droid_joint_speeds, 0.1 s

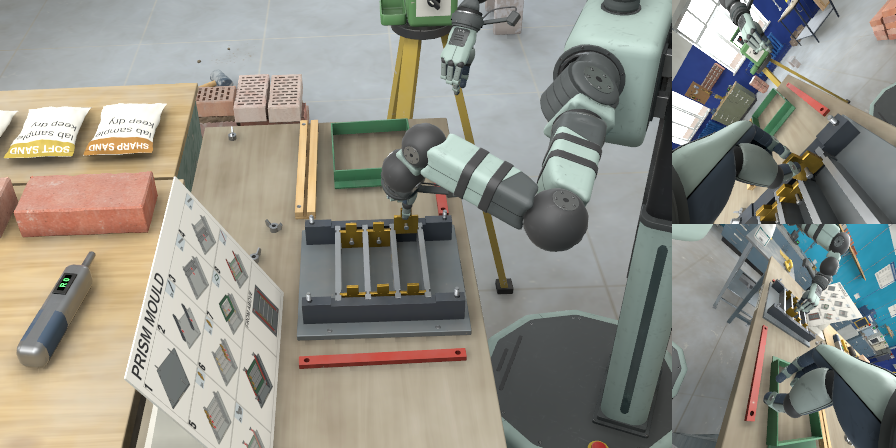R joints 144 24 44 131 8 -13 -65, 342 1 149, 0 0 -100, 10 99 0, 8, tips 13 24 105, 13 54 105, 5 36 62, -8 34 55. L joints 121 103 73 119 74 -29 -129, 328 360 92, 4 -7 -100, -44 89 -8, 0, tips 14 -32 104, 15 -46 106, 6 -38 53, -8 -36 46. Torso joints 720. Base. Camera -108 1526 1065, 34 -70 -63, -91 -41 -5

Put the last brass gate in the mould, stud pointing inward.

[0.00, 0.00, 0.00, 0.00, 0.00, 0.00, 0.00, 0.90, 0.000, 0.000, 0.000, 0.000, 0.000, 0.000, 0.000, 0.000, 0.000, 0.000, 0.000, 0.000, -0.11, 0.06, -0.23, 0.00, -0.24, 0.13, -0.13, 1.00, 0.011, -0.002, 0.000, 0.000, 0.000, 0.000, 0.000, 0.000, 0.000, 0.000, 0.000, 0.000, 0.000, 0.000, 0.000, 0.00]
